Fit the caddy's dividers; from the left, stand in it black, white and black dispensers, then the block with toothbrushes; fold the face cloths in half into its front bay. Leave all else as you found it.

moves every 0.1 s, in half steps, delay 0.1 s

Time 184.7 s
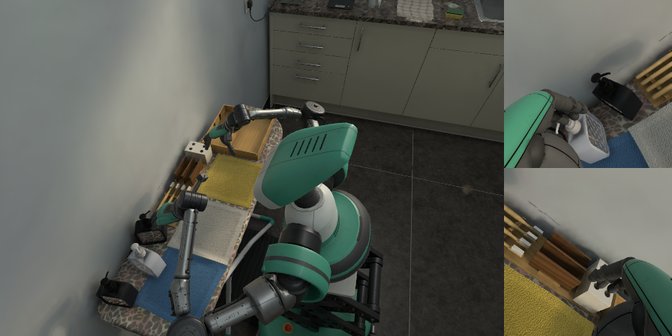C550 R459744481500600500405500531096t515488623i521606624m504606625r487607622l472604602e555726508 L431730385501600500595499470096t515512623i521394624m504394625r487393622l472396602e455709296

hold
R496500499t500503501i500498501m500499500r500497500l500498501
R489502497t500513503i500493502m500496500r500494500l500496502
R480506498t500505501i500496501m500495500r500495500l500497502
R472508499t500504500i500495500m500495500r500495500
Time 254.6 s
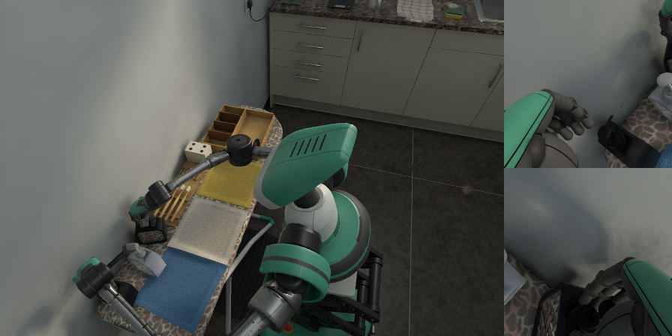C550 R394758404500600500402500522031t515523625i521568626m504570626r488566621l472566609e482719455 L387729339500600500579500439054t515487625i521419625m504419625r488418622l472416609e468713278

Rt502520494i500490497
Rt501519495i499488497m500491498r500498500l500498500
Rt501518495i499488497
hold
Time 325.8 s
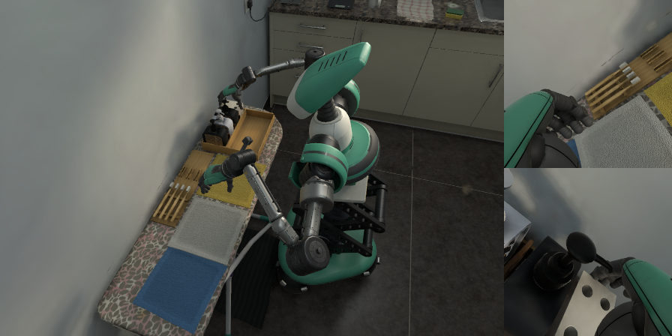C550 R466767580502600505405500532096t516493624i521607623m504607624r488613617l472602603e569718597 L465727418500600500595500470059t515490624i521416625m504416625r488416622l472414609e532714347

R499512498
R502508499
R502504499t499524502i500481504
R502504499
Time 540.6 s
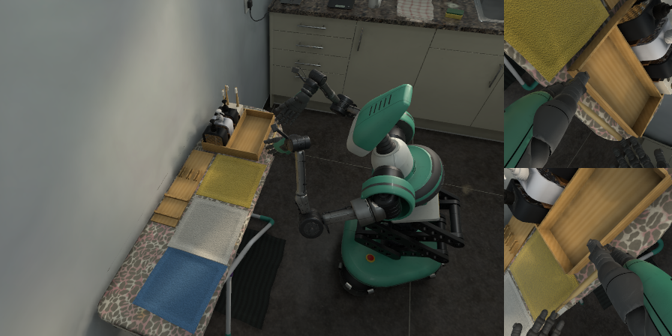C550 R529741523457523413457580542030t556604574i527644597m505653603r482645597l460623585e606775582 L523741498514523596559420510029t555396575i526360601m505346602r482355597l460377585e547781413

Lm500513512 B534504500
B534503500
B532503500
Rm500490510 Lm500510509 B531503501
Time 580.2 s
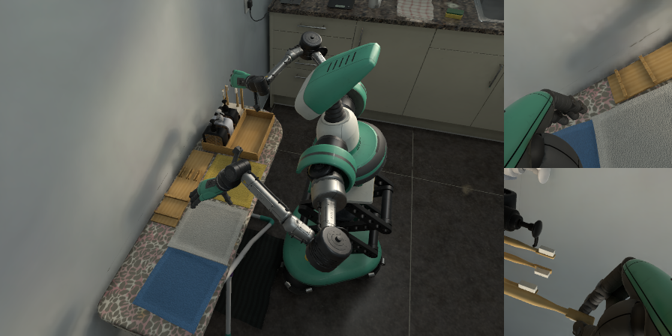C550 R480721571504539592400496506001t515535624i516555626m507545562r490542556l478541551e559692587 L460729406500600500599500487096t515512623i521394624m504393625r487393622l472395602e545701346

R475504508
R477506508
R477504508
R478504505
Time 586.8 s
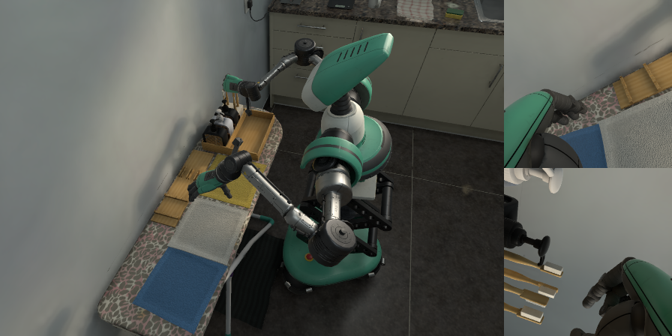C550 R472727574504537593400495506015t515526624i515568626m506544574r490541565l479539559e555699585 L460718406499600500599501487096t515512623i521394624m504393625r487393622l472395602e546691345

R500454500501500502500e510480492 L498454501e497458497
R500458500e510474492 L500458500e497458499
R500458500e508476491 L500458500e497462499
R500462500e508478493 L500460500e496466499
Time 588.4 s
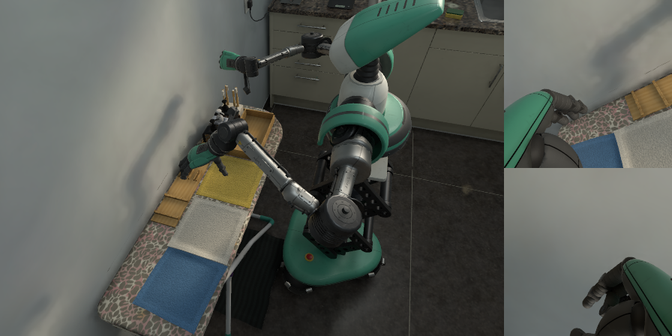C550 R471700574505537593400496506015t515526624i515568626m506544574r490541565l479539559e561687578 L460690406500600500599500487096t515512623i521394624m504393625r487393622l472395602e543664345

hold
hold
Rt500499500i500502500m500500501
Rt500490502i500513502m499500513
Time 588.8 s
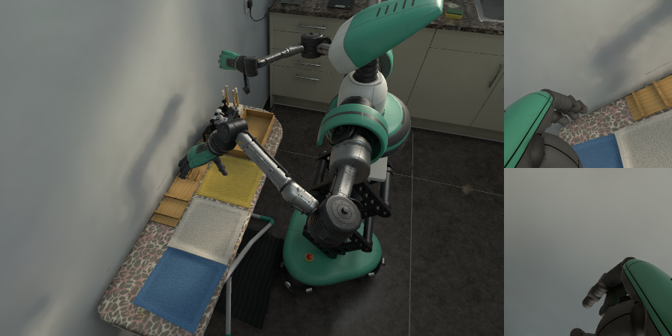C550 R471699575504537593400496506015t515526624i515568626m506544574r490541565l479539559e560687578 L460689406500600500599500487096t515512623i521394624m504393625r487393622l472395602e543664345

Rt500476502i504526501m498516536
Rt500467500i504529500m497544547
Rt500472497i507524497m499555535
Ri506514497m502547515
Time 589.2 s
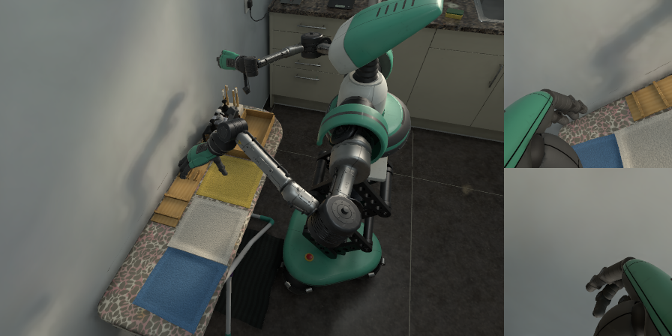C550 R471699575504537593400496506069t515499626i519596627m504569619r490541565l479539559e561687578 L460689406500600500599500487096t515512623i521394624m504393625r487393622l472395602e543664345

Rt500493498m503526502
Rm502511500
hold
hold
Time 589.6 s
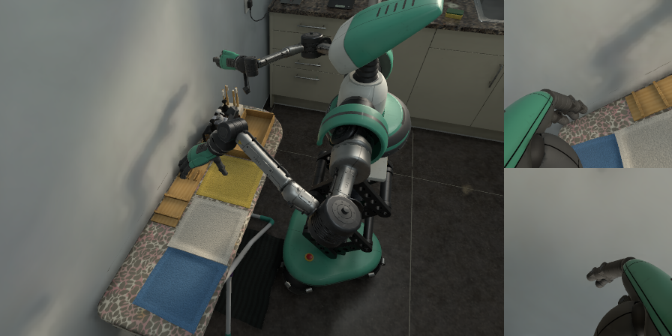C550 R471699575504537593400496506096t515488623i524605624m506606626r490541565l479539559e561687578 L460689406500600500599500487096t515512623i521394624m504393625r487393622l472395602e543664345

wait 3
Li501500500r500504500l500501500
Li502500500r500524499l501512506
Li502500500m501500500r501558480l504541504
Li502500500m502500500r502560455l507562482
Lr503538448l505551457
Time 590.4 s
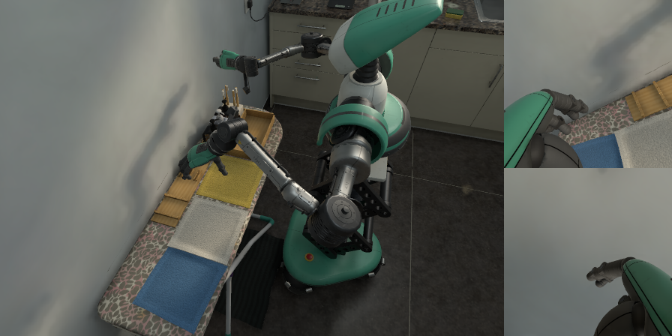C550 R471699575504537593400496506096t515488623i524605624m506606626r490541565l479539559e561687578 L460689406500600500599500487096t515512623i523394624m505393625r487438613l474424609e543664345

Lr502510464l503524457
Ll500503474
Ll501500493
Lr500500499l501500498
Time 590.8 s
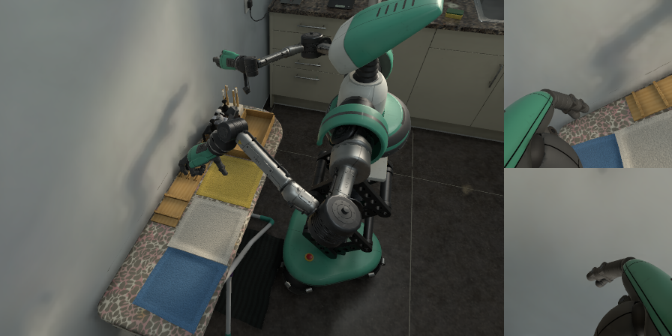C550 R471699575504537593400496506096t515488623i524605624m506606626r490541565l479539559e561687578 L460689406500600500599500487096t515512623i524394624m506393625r490460567l478462562e543664345

Ll501500498
hold
hold
Ll500499499
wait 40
R502502493494500500500t500502501i500499501m500498500 L500510506t500499500i500501500m500501500
R506504485485502501500t500505501i500495501m500497499 L500520513500502500500t500498501i500502501m500503501
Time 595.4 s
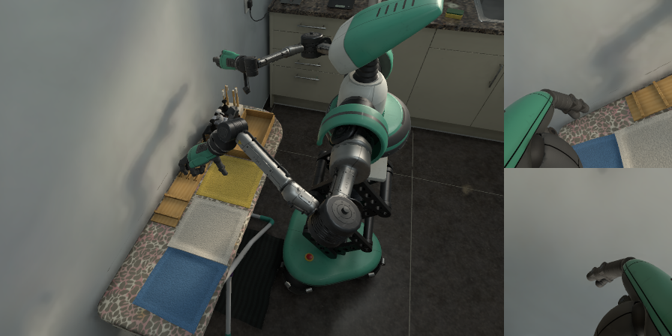C550 R471699574504538592400496507096t515488623i524606624m506606626r490541565l479539559e560687578 L460690406500600500599500487096t515512623i524394624m506393625r490460566l479461560e543664345

R508506474480502502500m500495500 L501534521500504500500t500496502i500504502m500504501r500500499
R511508469476504504500t500506501i500496500m500495500 L500540525502506499500i500503501r500500499
R513510464470504504500t500505501i500501499m500494500 L499548530502506499500m500502500r499500500
R514510460468504504500t500506500i500500498m500493500 L498552532500506500500t500497501i500502500m500502500r500500501
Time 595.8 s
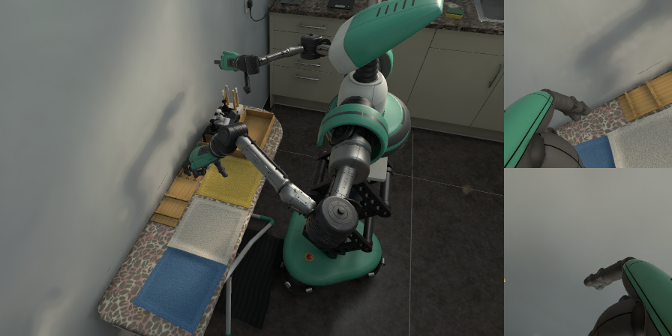C550 R473702568505554584401495510089t515494624i523596627m506600625r490541565l479539559e560688577 L460698411501600501599500483096t515508624i524398625m506397626r490460566l479461559e541666345

R514510460468504504500t500508500i500496498 L499552534500508500500m500501500r500500501
R512512460468504504500t500507499m500495500 L499552534502508499500t500493502i500503501m500502500r500500498l500500499
R511518458467504502500t500506499i501493499m500495500 L500554532503506501500t500498500i500502500m500504500r500500499l500501500
R510524454467504502500t500503500m500495500 L500554532501506502500m500501500
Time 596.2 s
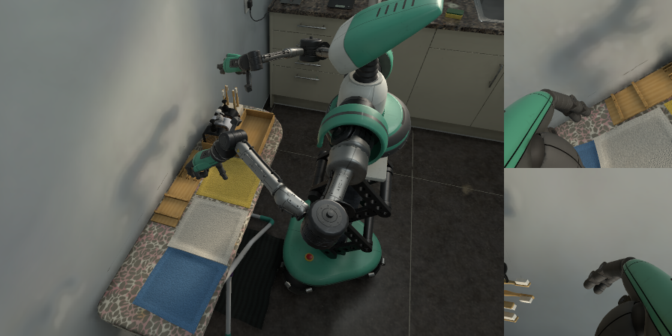C550 R476705560505570571401494513075t515503625i523592625m506594625r490541565l479539559e559691576 L459708417501600501598499479090t516504625i524400626m506399626r490460565l478461559e538670346

R508534449470504504500t500503500m500495500 L500552532500506500500t499504499m500501500r500500501l501500501
R507542445474504504500t500503500i500498500m500498500 L498552532502506499500t499499499i500503500m500504500
R505550444476504504500t500508500i499496500m500497500r500500498l500500498 L498554532502506499500
R502552442473504502500t500501500i500499500m500499500r500499501l500500501 L498554532500508500500i500504500m500504500
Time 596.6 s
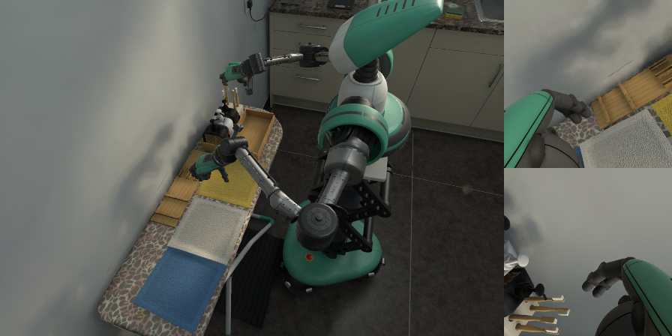C550 R477713548505583555402494517066t515507625i524587625m506589625r490541565l479539559e559696573 L459719424501600502597499475086t515504625i523403626m506403626r490460566l479461560e534676348

R504552442473504502500t500498500i500501500m500499500l500500501 L501554534500508500500t500497500i500503500m500504500
R504552442474502504500 L501552534503506501500i500501500m500502500l500500499
R503554440474502504500 L501552534503506501500t500492501i500503500m500504500r500500498l500500498
R504554442473504502500 L498552532501506502500t500496500i500503500m500504500r500500501l500500499
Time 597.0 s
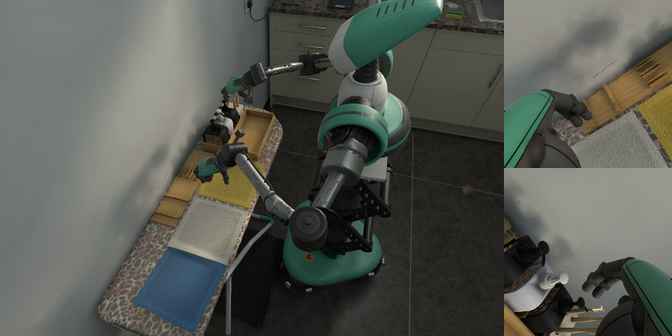C550 R478725535504592539402495521066t515507625i524587625m506588625r490540566l479539560e559704569 L459731431501600503595500470079t515500625i523407626m506407626r490460566l479461559e531684351

R504554442475504502500 L498552532500508500500i500503500r500500501l500500501
R502554442476502504500 L500554532502508499500t500499500i500503500m500504500r500500501l500500501
R501554441474502504500 L500554532502506499500t500498500i500503500
R504554442474504504500 L500552532501504502500t500499500i501500500m500501500
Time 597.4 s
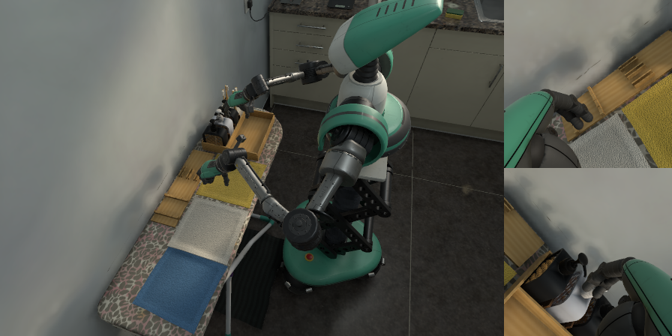C550 R478736522502598522403497523066t515506625i524587625m506588625r490540566l479539560e560711564 L459742438502600503594499465070t515496625i523411626m506411626r490460566l479461560e528692355

R504554442473504502500e515528480 L502552531t500494500i500502500m500503499r500500498l500500498
R505554444473502502500e515526482 L504554532500502500500t500499500i500501500m500501500r500500499l501500500
R501556447476502504500 L506554532t500498500m500502500
R498562450482502504500 L506554530t500501499m500499500r500500501l500500501
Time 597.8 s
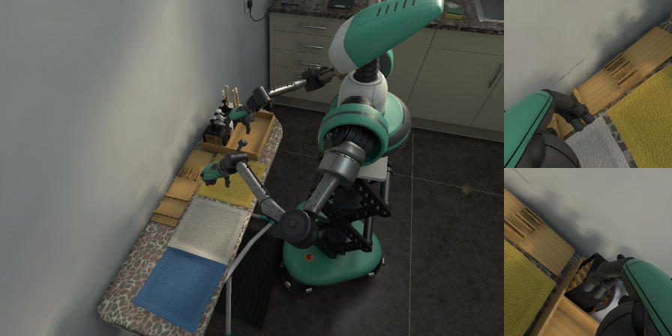C550 R479748509501600503403500526066t515506625i524587625m506588625r490540566l479539560e563717559 L459753444502600503593499463065t515493625i524412626m506414625r490460565l479461559e527700360

R494566458491502503500 L504554526t500498500i500501500m500501500
R494570462 L505556522t500501500m500499500e498526520
R495570472498500501500 L503554516t500501500e499520517
R496566480 L502548512
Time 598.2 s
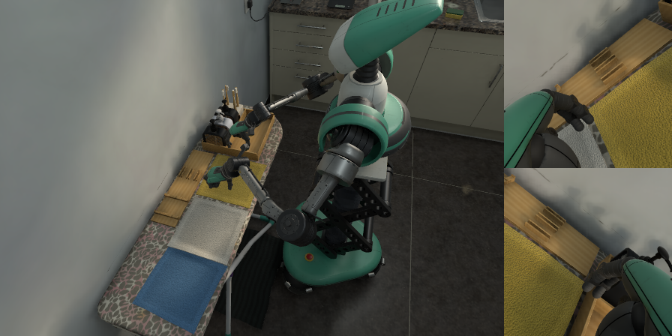C550 R477764500499600497404500527066t515506625i524587625m506588625r490540566l479539560e565724552 L460767450502600503593499463065t515493625i524413626m506413625r490460566l478461559e526707366

R497554491 L502540506
R501542497 L503532501
R501522502 L500516500
hold
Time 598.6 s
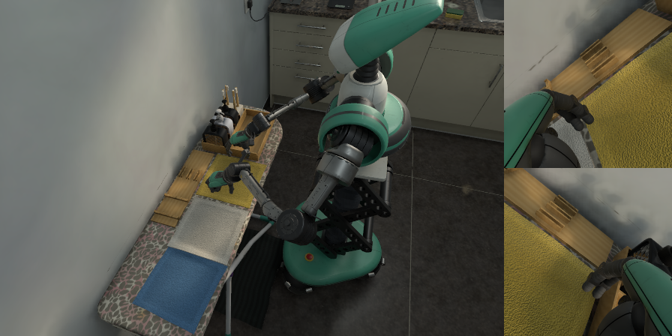C550 R477773499499600496404500527066t515506625i524587625m506588625r490540566l479539560e566726550 L461773451502600503593499463066t515494624i524413626m506413625r490460566l478461559e527710368

hold
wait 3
L497500499
hold
hold
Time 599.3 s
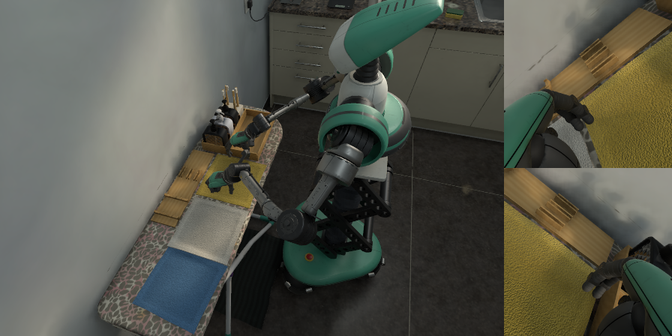C550 R477773499499600496404500527066t515506625i524587625m506588625r490540566l479539560e566726550 L460773450502600503593500463066t515494624i524413626m506413625r490460566l478461559e527710368

hold
R500506500 L501506502
R500514500 L501514502
R499524498 L502524499
R499532498 L500530500
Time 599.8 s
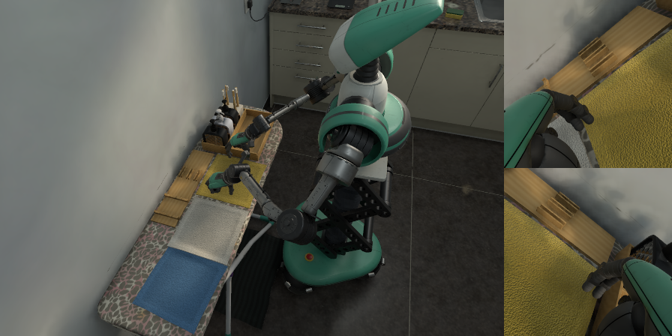C550 R477775499499600496404500527066t515506625i524587625m506588625r490540566l479539560e566727550 L460775451502600503593500463066t515494624i524413626m506413625r490460566l478461559e527711369

R502536499e501504497 L500534500
R500534500 L502532499i500499500
R498526501 L502526499
R500518500 L500518500
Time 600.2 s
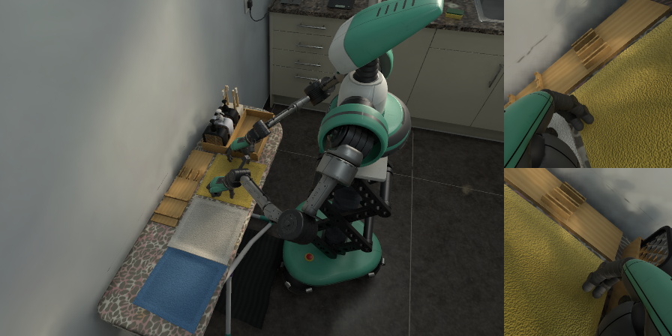C550 R477782499499600496404500527066t515506625i524587625m506588625r490540566l479539560e567728549 L460782451502600503593499463066t515494624i524413626m506413625r490460566l478461559e527713370

R502510499
L500502500
hold
hold
R500504500 L500502500
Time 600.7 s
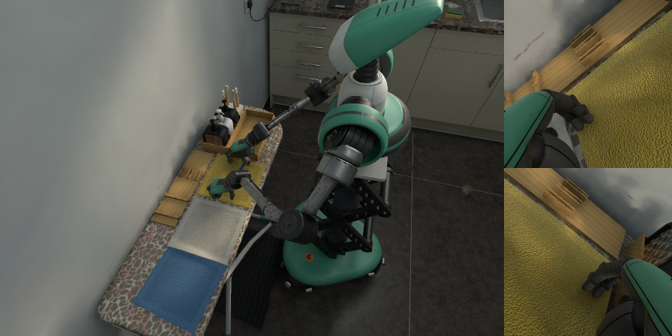C550 R477784499499600496404500527066t515506625i524587625m506588625r490540566l479539560e567728548 L460784450502600503593500463066t515494624i524412626m506413625r490460566l478461559e528714371

R500508500 L500504500
R500508500 L500506500
R500508500 L500506500
hold
